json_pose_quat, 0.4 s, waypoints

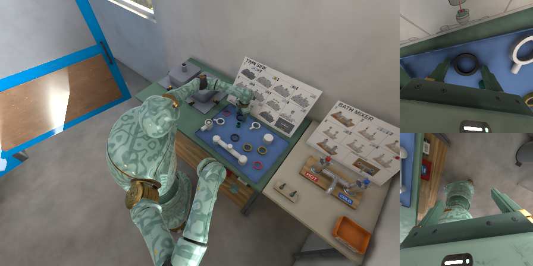R 366 -189 292, 0 0 -100, 0 -100 0, 110. L 545 442 21, 0 0 -100, 43 -90 0, 72. Base. Camera 367 -426 1067, -8 56 -83, 100 10 -3
{"right": {"position": [0.366, -0.189, 0.292], "rotation": [0.000, -1.000, 0.000, 0.001], "gripper": 0.110}, "left": {"position": [0.545, 0.442, 0.021], "rotation": [0.000, 0.975, 0.221, -0.002], "gripper": 0.072}, "base": [0.000, 0.000, 0.000]}

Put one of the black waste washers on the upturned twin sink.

{"left": {"position": [0.545, 0.442, 0.017], "rotation": [0.000, 0.975, 0.221, 0.001]}}
